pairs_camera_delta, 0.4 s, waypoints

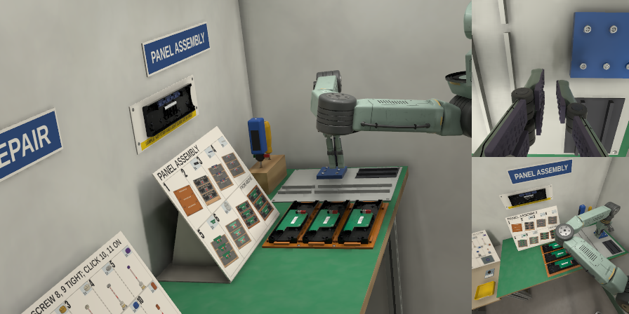R 309 14 2175, 14 96 26, 31 -29 90, 13. Base. Camera 694, -13 -96 -27

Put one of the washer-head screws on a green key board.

position x=-5 y=-12 z=+43 rotation rx=+0.4 ry=-0.1 rz=+0.2 | base forward=+0 left=+0 turn_left=+0.0
